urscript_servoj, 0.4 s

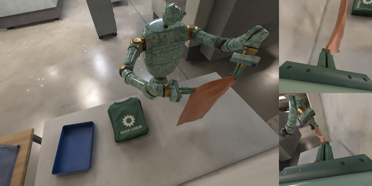R joints 96 36 -70 59 -51 69 -83, 644 -126 1307, 25 96 -15, 97 -25 0, 3. L joints 100 13 -35 53 108 -127 -15, 649 134 1308, 39 -39 -83, -91 -6 -40, 3. Torso joints 368. Base. Camera 971 -475 1853, -60 13 -79, 31 95 -7
servoj([1.6680, 0.6259, -1.2239, 1.0367, -0.8873, 1.2009, -1.4537]) # right
rq_move(248) # right
servoj([1.7374, 0.2205, -0.6186, 0.9277, 1.8799, -2.2201, -0.2591]) # left
rq_move(248) # left
set_torso([0.368])
set_base([0.000, 0.000, 0.0000])

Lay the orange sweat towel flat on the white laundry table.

servoj([1.6835, 0.5227, -1.2401, 0.8299, -0.9115, 1.3069, -1.5641]) # right
rq_move(247) # right
servoj([1.7104, 0.2130, -0.5917, 0.8867, 1.7357, -2.0956, -0.4698]) # left
rq_move(245) # left
set_base([0.000, 0.000, 0.0001])
